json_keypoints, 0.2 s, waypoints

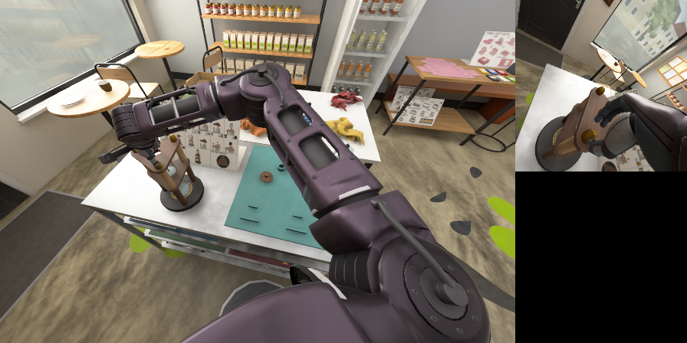R 574 82 1124, 3 -2 -100, 97 25 2, 28, tips 13 19 105, 20 59 105, 5 59 106, -8 34 56, -18 33 50. Base. Head -28 52. Camera 118 -37 1506, 55 -29 -78, -46 -89 0
{"arm": {"points": [570.4, 83.7, 1243.8, 550.6, 75.5, 1123.3, 596.8, 87.5, 1124.3], "thumb": [13.0, 18.6, 104.6], "index": [20.0, 58.7, 105.3], "middle": [5.5, 59.4, 105.7], "ring": [-8.5, 33.6, 55.5], "little": [-17.9, 32.8, 50.0]}, "base": [0.0, 0.0, 0.000], "head": [-0.481, 0.900]}

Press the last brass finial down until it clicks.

{"arm": {"points": [569.3, 84.3, 1228.1, 549.2, 76.0, 1107.7, 595.5, 88.1, 1108.7], "thumb": [12.9, 18.7, 104.5], "index": [20.0, 58.6, 105.4], "middle": [5.5, 59.5, 105.7], "ring": [-8.6, 33.7, 54.7], "little": [-17.7, 32.7, 50.1]}, "base": [-0.1, 0.0, -0.001]}
